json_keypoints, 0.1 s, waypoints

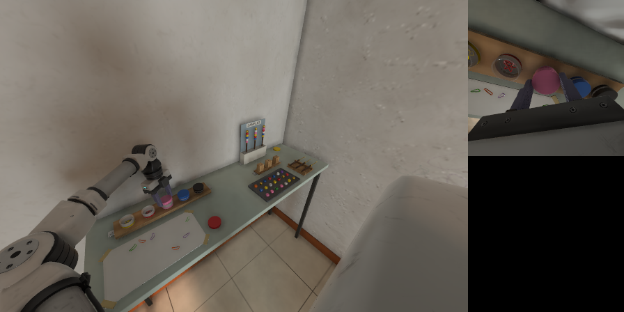R 812 -127 47, -12 -7 -99, 53 -85 0, 52. Base. Camera 241 -56 552, 67 -54 -51, -62 -78 0
{"arm": {"points": [825.4, -118.4, 165.6, 792.4, -96.4, 46.7, 830.8, -157.4, 46.6]}, "base": [0.0, 0.0, 0.000]}

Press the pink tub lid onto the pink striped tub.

{"arm": {"points": [820.3, -121.4, 163.4, 792.1, -101.9, 44.3, 825.2, -154.5, 44.1]}, "base": [0.5, 0.6, 0.000]}
